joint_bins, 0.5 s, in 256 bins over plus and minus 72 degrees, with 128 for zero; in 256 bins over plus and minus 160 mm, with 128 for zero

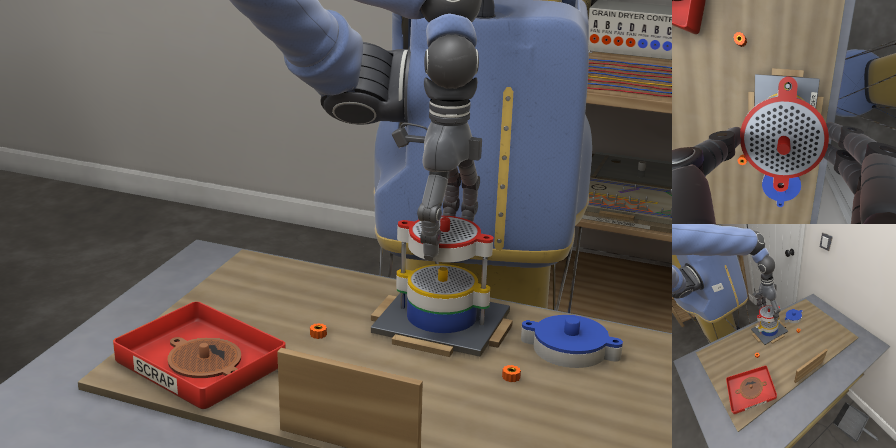R joints 137 24 -109 124 -67 35 23, 561 -20 177, 1 0 -100, -97 24 -1, 101, tips 0 -64 176, 15 60 178, -15 60 178. Torso joints 449. Base. Camera 2094 103 874, -90 -17 -41, -18 98 -1

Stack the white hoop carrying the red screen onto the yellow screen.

127 128 128 129 128 127 129 145 128 128 128 128 128 128 128 128 128 128 128 128 128
